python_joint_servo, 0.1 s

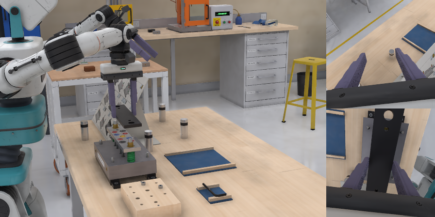R joints 120 48 -104 111 -69 91 -38, 409 -205 202, 1 0 -100, -99 -15 -1, 56. L joints 93 61 -65 114 81 -69 -153, 556 192 322, 67 -37 -64, -48 -88 0, 72. Torso joints 376. Base. Camera 307 -1744 636, 14 95 -27, 99 -16 -3
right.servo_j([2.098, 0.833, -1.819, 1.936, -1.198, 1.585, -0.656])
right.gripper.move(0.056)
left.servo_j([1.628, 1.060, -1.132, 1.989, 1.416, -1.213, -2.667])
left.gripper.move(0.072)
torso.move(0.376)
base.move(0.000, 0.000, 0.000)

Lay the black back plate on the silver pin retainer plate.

right.servo_j([2.068, 0.814, -1.843, 1.989, -1.226, 1.528, -0.612])
right.gripper.move(0.046)
left.servo_j([1.628, 1.062, -1.131, 1.992, 1.417, -1.213, -2.666])
